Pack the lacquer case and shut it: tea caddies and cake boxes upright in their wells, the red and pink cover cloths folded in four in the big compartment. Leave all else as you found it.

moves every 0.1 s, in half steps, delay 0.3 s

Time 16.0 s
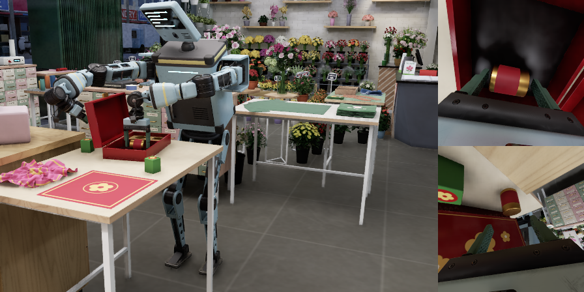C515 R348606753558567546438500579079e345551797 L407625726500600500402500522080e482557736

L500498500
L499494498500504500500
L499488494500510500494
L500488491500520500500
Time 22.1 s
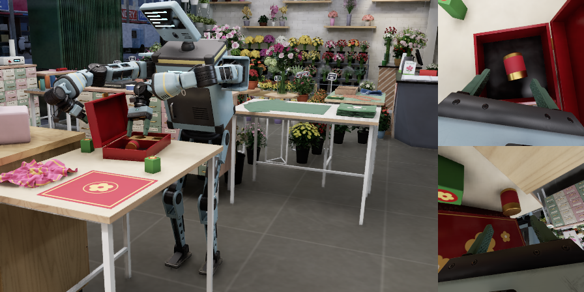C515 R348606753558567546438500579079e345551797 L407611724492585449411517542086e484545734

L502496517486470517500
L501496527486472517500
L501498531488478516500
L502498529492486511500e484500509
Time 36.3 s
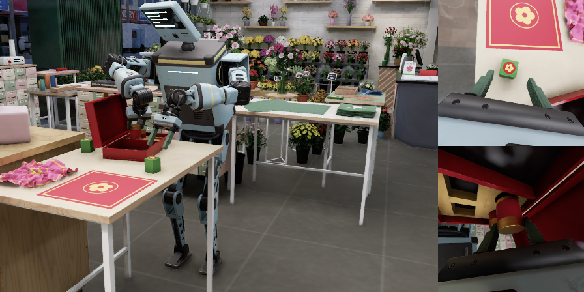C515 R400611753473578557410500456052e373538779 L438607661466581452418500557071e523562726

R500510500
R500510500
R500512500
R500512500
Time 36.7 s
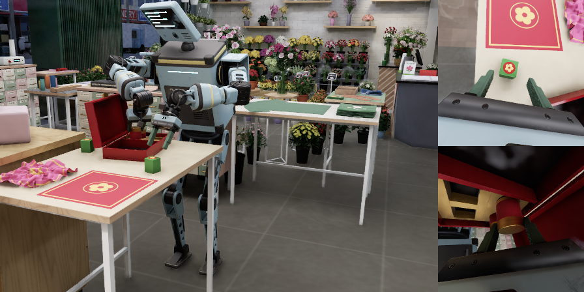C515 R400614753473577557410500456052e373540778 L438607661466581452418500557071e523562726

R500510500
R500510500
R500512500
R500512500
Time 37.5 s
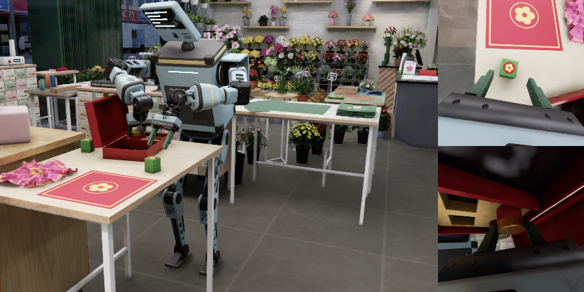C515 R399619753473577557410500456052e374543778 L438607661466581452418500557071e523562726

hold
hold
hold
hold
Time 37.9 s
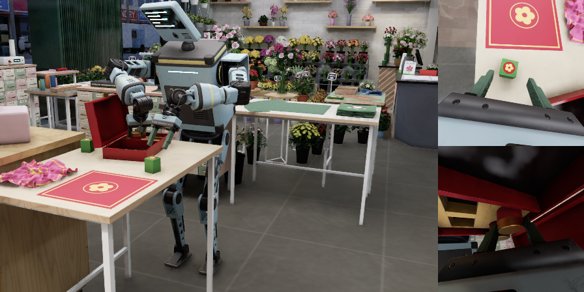C515 R399619753472577557410500456052e374544778 L438607661467581452418500557071e523562726

hold
R502500499500500500512 L497510495
R500498500 L493520488
R500484500 L488530482
R500464500 L486534478
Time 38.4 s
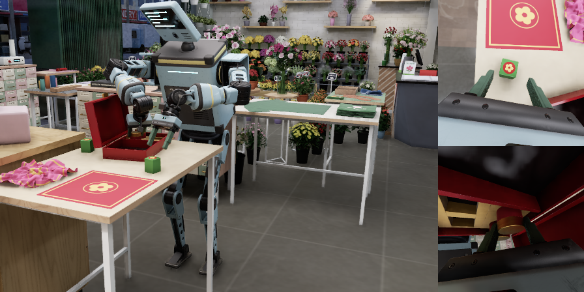C515 R399619753472577557410500456055e374544778 L438608660466581452418500557071e522562727

R497438504498496496500 L486538478
R496416509496494493500 L488538477
R492414515492488486500e461436528 L488532482
R489422522490482481500e450438538 L491524487
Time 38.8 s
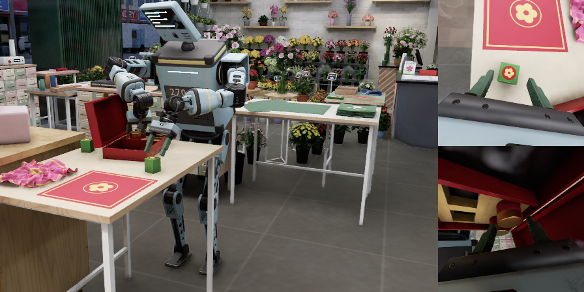C515 R399609753473579555411501454064e372539779 L435616655466581452418499557071e515565727

R489424526489478476500e443446547 L496512493
R489424526488478474507e443452551 L499502498497500499472
R489424526488478474500 L500498500
R489426526489478476500 L500498500
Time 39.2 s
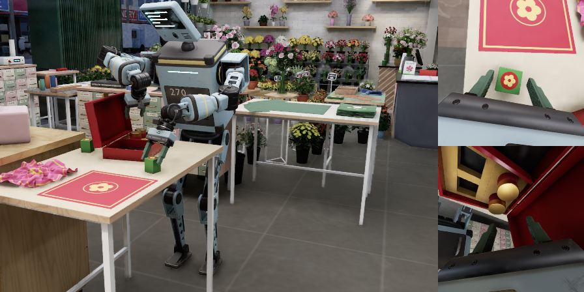C515 R397591758479587545419510442065e361526787 L433621652467581452418500557071e510568728

R489426526489478476500 L500488500
R489424526489478476500 L499470503502498499500
R484428525489476476500e460478556 L498454522500496500500
R476438520488476477500 L497448545500494500500
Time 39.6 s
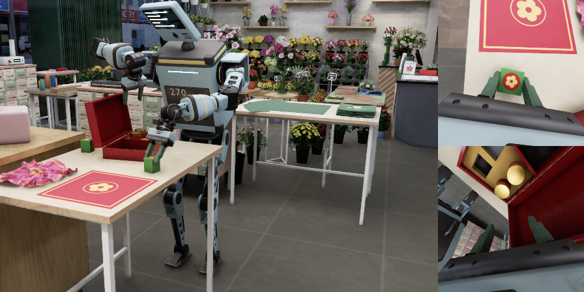C515 R395576763488593535431517429071e350518800 L433620653467581451418500557045e510567728

R464456508486476478500 L494452569502490499500
R448472501485476481500 L489460585502488499500e531480495
R437488493483476482500 L487470593500486500500e522484495
R432494487482476483500 L487474598500484500500e510490497
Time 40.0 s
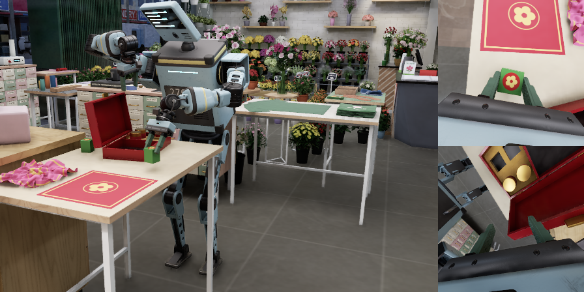C515 R388562767501598522451519415071e340516812 L432608664470581450414500552045e516563727

R431496485481476485500 L487480598500482500500e496494500
R432496487481476485500 L484480597500480500500e482496501
R431500485481476485500 L483484600500480500500e471498502
R432510480483476484500 L483486600502482499500e465500503
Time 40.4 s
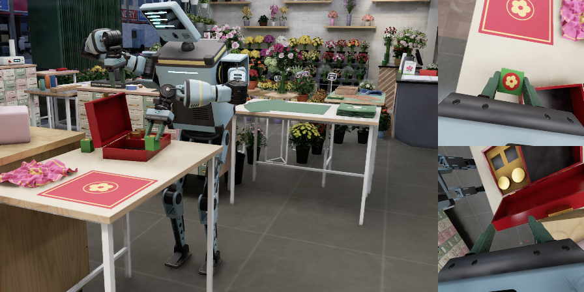C515 R373560764510599508470510405071e332522823 L429603686476581446409500540045e519561726

R443528462486480487500 L482484601500482500500e456500503
R455556450491488491500 L483490600500482500500e451504506
R468572440 L485494599500486500500e447506508
R479578436498498501500 L486498601502490499500e447508511
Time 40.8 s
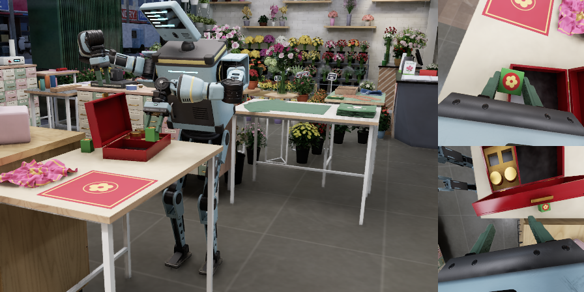C515 R361563760519598499485502401071e327528830 L426600705483581443404500529045e512560727

R484584436 L487506602502494499500e447498511
R483580434 L485508599e447472511
R483582434 L488514591e447460511
R485582435 L490520578e450462513
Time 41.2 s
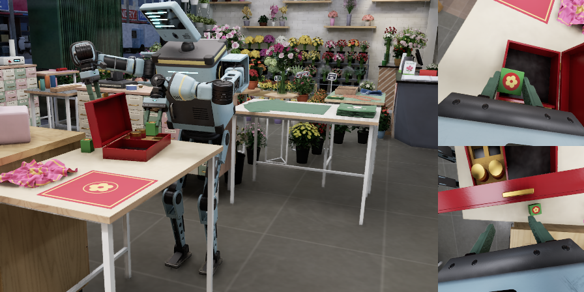C515 R354582744521598498488500401071e329535822 L423600730488581442402500521045e501561729

R486584437 L495534553e463476511
R486574440497500499500 L497542524500500500500e479488507
R489560454 L500546509e490502503
R495534469 L500532500e497510504
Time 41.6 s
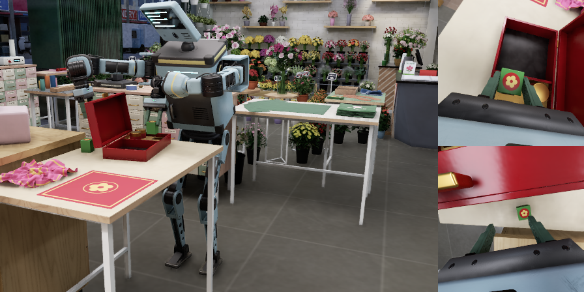C515 R350598732520598498488500401071e334542810 L421604744488581442402500521045e490553731

R499516485 L500518500
hold
hold
hold
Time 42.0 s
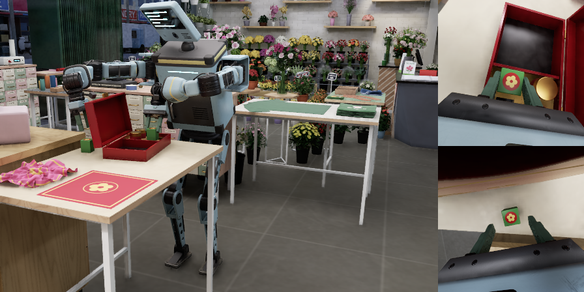C515 R348607725521598497488499401071e339547803 L421612745488581442402500521045e489555732

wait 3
L499500498
L498502496
L499506498
L500510500
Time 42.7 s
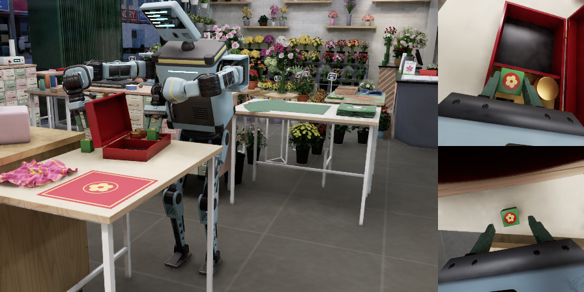C515 R348607725521598497488499401071e339547803 L421612745488581443402500521045e489555732

L500510500
L500510500
L500512500
L501512502
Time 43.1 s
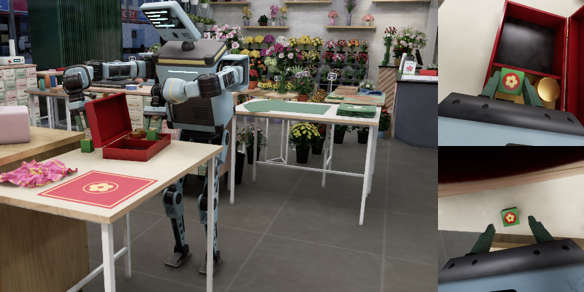C515 R348607725521598497488499401071e339547803 L421614745488581443402500521045e489556732

L501510502
L500510500
L500510500
L500510500
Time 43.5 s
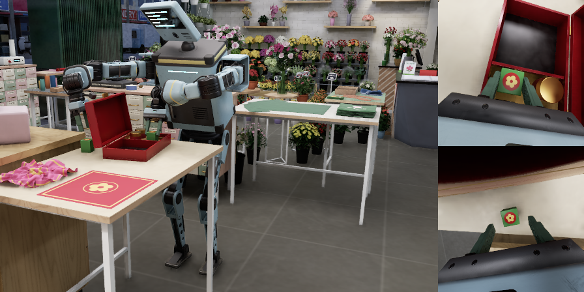C515 R348607725521598497488499401071e339547803 L421616745488581443402500521045e489558732

L500510500
L500512500
L500512500
L500500500
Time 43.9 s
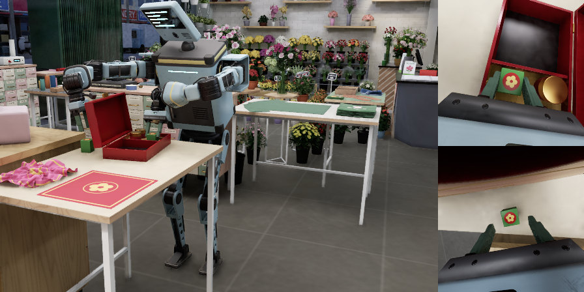C515 R348607725521598497488499401071e339547803 L421619745488581443402500521045e489559733

L500498500502500499497
hold
hold
hold
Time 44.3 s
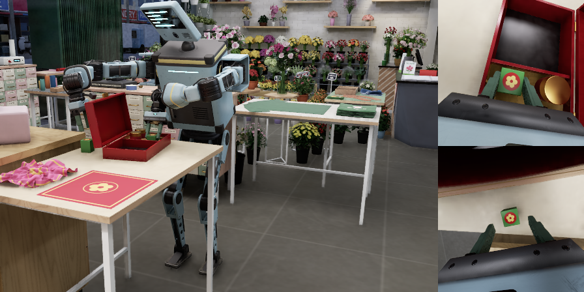C515 R348607725521598497488499401071e339547803 L421619745488581443402500521045e489560733

hold
R491508505 L500500500500498500512
R485516510502502499500 L500498500
R492532507 L498484501
R503546501 L500466500
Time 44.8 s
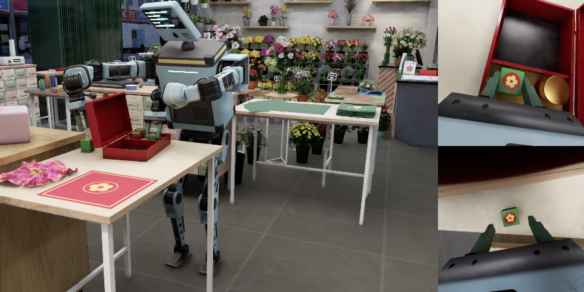C515 R348608726520598497488499401071e339547804 L421619744488581443402500520051e489560733

R511554499 L506448499499504498500
R511552499 L513440495501506497500
R509544500 L529456491504514491500e534462484
R508534498 L545480487507522487500e551468481
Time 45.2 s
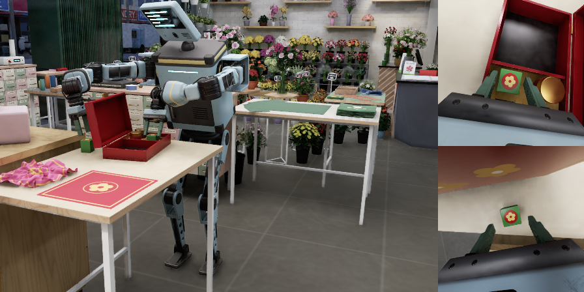C515 R347615726521598497487500401071e339552804 L421614745488581443402500520056e490556732

R506518499 L557492483508526485500
R503506501500500500471 L563496482508528482474
L564494484508530482500
R498496501 L564494484509530484500
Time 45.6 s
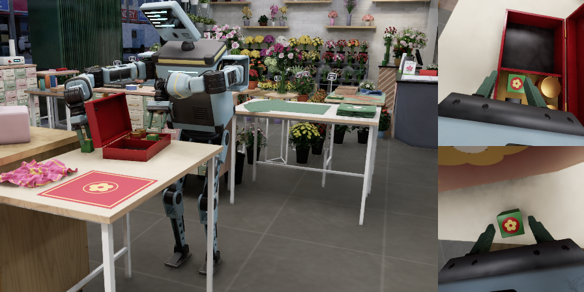C515 R349624726521598497487500401071e340556803 L430606742487584448407508535056e501550728

R500482500 L566494483509528484500
R500466504 L566494483508528482500e574476499
R502446524500496500500e478464526 L564494484509530484500e579476503
R502430549501494502497 L564494484510532485500e586482508
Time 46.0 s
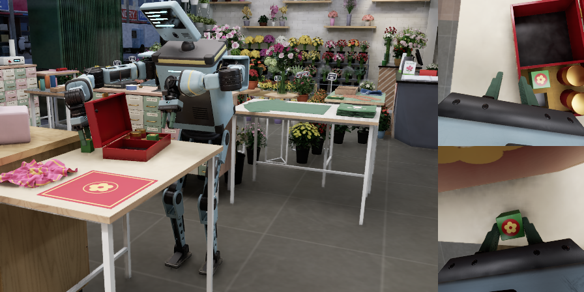C515 R349624727521598497487500401045e340555803 L443605739487589455417515554030e519546725

R501426570499492503500 L566494483509532486500e586486512
R503434582500490500500 L566496483508532489500e583490519
R504436587500490500500 L563494482509532488500
R504432587501490502500 L563492482509532488500
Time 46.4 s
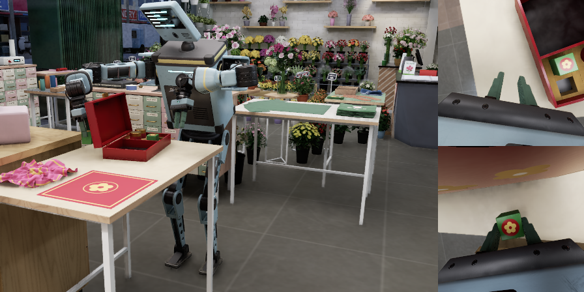C515 R350611734520598498490500400044e332547813 L457603735488593464435520573030e537542727

R504434587501488502500 L564494484509534488500
R505434586500488500500 L566494483509534488500
R505434586500490500500 L566494483509532491500
R504434587501490502500e486482571 L566494483509532491500
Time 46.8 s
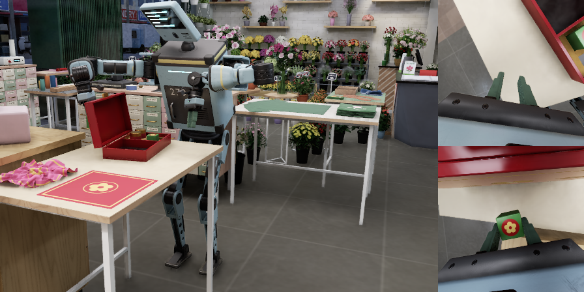C515 R351595755519598499499499400044e325541830 L473602730489596475460519590030e555541733

R504434587501490502500e490482567 L564494484510534493500e558496539
R505434586502488499500e493486567 L563494482508534493500
R510436586502486499500 L565492481509534495500
R522442586501484502500 L566494483511536494500
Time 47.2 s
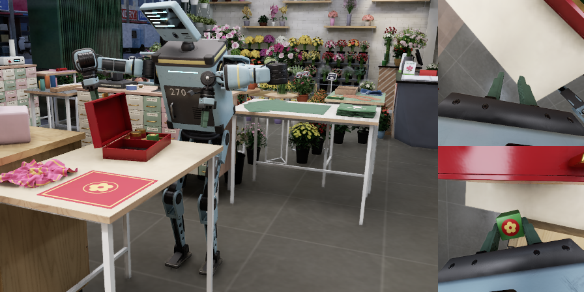C515 R352582771518598500506499400044e322538846 L486601727490598483481515597030e570541741

R546452577501478502500 L563492482509536495500
R569466565501472502500 L564494484510534497500
R586480554501470502500 L564494484510534497500
R594488544501468502500e506474477 L559494484509532495500
